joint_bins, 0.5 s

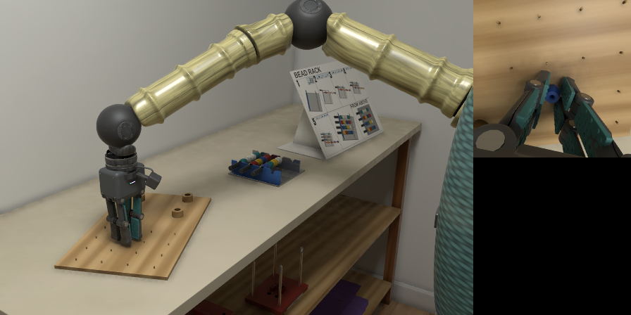R joints 114 1 56 79 -57 -65 68, 786 179 33, 0 0 -100, 9 100 0, 18. Torso joints 559. Base. Camera 97 914 541, 47 -82 -33, -87 -50 1

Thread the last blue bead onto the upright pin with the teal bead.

139 131 135 127 136 115 125 0 128 128 128 128
